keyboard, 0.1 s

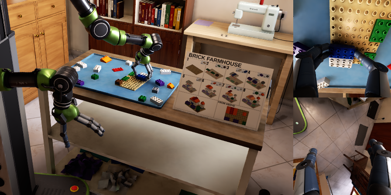R -182 695 915, 51 86 -5, 85 -52 -8, 126, tips 0 -75 146, 12 74 147, -12 74 147. L 27 784 1653, 2 100 0, -88 2 47, 57, tips 0 37 144, 12 -38 146, -12 -37 146. Base. Camera 817, 3 49 87, 100 -7 0

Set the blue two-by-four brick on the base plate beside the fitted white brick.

L> r1 x13 thumb 0 13 3 index 0 -11 2 middle 0 -11 2
